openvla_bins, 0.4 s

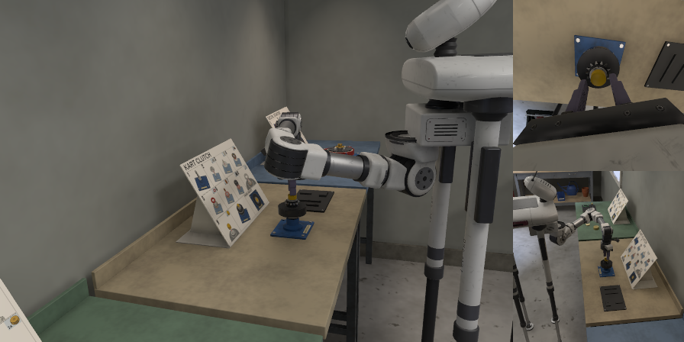R 118 61 1419, 5 96 27, -2 -27 96, 40. Base. Camera 584, -4 -96 -26

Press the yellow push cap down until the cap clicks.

128 128 128 128 128 128 6 128 128 128
